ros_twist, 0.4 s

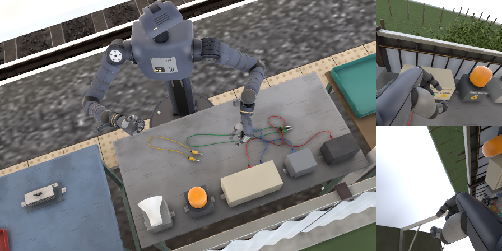R 500 -69 532, -5 61 79, 67 61 -42, 13, tips 15 27 125, 15 66 125, 6 44 74, -10 40 66, -22 39 60. L 479 342 260, 43 -61 -67, -81 -58 0, 13, tips 15 -27 124, 15 -67 125, 7 -44 74, -10 -40 66, -21 -39 60. Base. Camera 1136 286 1930, -40 -9 -91, -3 100 -9

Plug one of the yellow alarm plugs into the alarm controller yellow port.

right_twist: {linear: {x: 0.080, y: 0.014, z: -0.045}, angular: {x: 1.08, y: 1.52, z: 0.67}}
right_gripper: {position: 0.013}
right_thumb: {thumb_x: 0.000, thumb_y: 0.000, thumb_z: 0.000}
right_index: {index_x: 0.000, index_y: 0.000, index_z: 0.000}
right_middle: {middle_x: 0.000, middle_y: 0.000, middle_z: 0.000}
right_ring: {ring_x: 0.000, ring_y: 0.000, ring_z: 0.000}
right_little: {little_x: 0.000, little_y: 0.000, little_z: 0.000}
left_twist: {linear: {x: 0.000, y: 0.000, z: 0.000}, angular: {x: 0.00, y: 0.00, z: 0.00}}
left_gripper: {position: 0.013}
left_thumb: {thumb_x: 0.000, thumb_y: 0.000, thumb_z: 0.000}
left_index: {index_x: 0.000, index_y: 0.000, index_z: 0.000}
left_middle: {middle_x: 0.000, middle_y: 0.000, middle_z: 0.000}
left_ring: {ring_x: 0.000, ring_y: 0.000, ring_z: 0.000}
left_little: {little_x: 0.000, little_y: 0.000, little_z: 0.000}
cmd_vel: {linear: {x: 0.000, y: 0.000}, angular: {z: 0.000}}
